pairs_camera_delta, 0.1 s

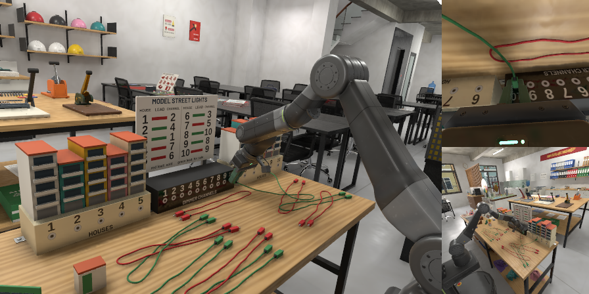R 49 122 1159, -42 72 55, -70 13 -71, 12. Base. Camera 466, 8 -96 -26

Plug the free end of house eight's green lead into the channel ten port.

position x=-1 y=-1 z=+2 rotation rx=+1.0 ry=-0.1 rz=+0.7 grip=-12 | base forward=+0 left=+0 turn_left=+0.0
